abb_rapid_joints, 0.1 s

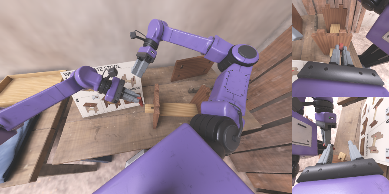R joints 127 67 63 100 122 102 -79, 437 -208 293, -26 73 -63, 91 -4 -41, 50. L joints 99 20 87 98 133 67 -95, 339 -143 250, -53 -67 -51, -73 68 -13, 11. Torso joints 663. Base. Head -34 55. Camera 110 -40 608, 48 -32 -82, -56 -83 0
T_ROB_R: MoveAbsJ [126.5,67.0,63.3,99.9,122.4,102.3,-78.9], vmax, fine, tool0;
T_ROB_R: g_MoveTo 49.7;
T_ROB_L: MoveAbsJ [98.6,19.8,87.1,97.6,132.8,66.6,-95.1], vmax, fine, tool0;
T_ROB_L: g_MoveTo 11.4;
Set_torso [662.8];
Set_base [0.0,0.0,0.0];
Set_head [-34.0,54.6];

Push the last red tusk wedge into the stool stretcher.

T_ROB_R: MoveAbsJ [129.2,67.6,62.0,97.0,119.5,103.2,-69.0], vmax, fine, tool0;
T_ROB_L: MoveAbsJ [101.3,10.7,83.7,92.2,131.3,61.9,-83.2], vmax, fine, tool0;
T_ROB_L: g_MoveTo 0.0;
Set_base [0.1,0.0,0.0];
